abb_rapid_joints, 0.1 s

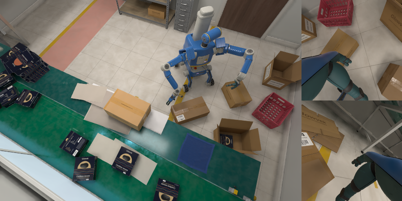R joints 50 89 -82 105 -135 66 -63, 488 -521 244, 0 0 -100, 38 -92 0, 96, tips 15 -13 123, 21 104 125, 4 106 125. L joints 88 67 -80 95 104 -85 123, 570 180 456, -14 -63 -76, -16 -75 64, 96, tips 16 12 123, 21 -106 124, 4 -106 125. Torso joints 25. Base. Camera 1274 -905 2130, -42 6 -90, 24 97 -5
T_ROB_R: MoveAbsJ [50.4,88.9,-82.2,104.7,-135.1,66.1,-63.0], vmax, fine, tool0;
T_ROB_R: g_MoveTo 96.0;
T_ROB_R: Set_thumb [15.2,-12.5,122.9];
T_ROB_R: Set_index [21.0,104.4,124.7];
T_ROB_R: Set_middle [3.7,106.4,125.1];
T_ROB_L: MoveAbsJ [87.7,67.2,-79.5,95.4,103.9,-84.7,123.1], vmax, fine, tool0;
T_ROB_L: g_MoveTo 96.0;
T_ROB_L: Set_thumb [15.6,12.4,123.0];
T_ROB_L: Set_index [21.3,-105.9,124.1];
T_ROB_L: Set_middle [3.9,-106.3,124.9];
Set_torso [25.4];
Set_base [0.0,0.0,0.0];

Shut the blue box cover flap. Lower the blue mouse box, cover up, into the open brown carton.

T_ROB_R: MoveAbsJ [53.9,94.2,-79.5,108.9,-129.8,69.5,-67.7], vmax, fine, tool0;
T_ROB_R: Set_thumb [15.0,-11.7,123.2];
T_ROB_R: Set_index [21.0,105.9,124.5];
T_ROB_R: Set_middle [3.7,106.3,125.5];
T_ROB_L: Set_thumb [15.7,12.4,122.9];
T_ROB_L: Set_index [21.4,-105.9,124.2];
T_ROB_L: Set_middle [3.9,-106.1,125.0];
Set_base [-0.3,-0.1,0.0];
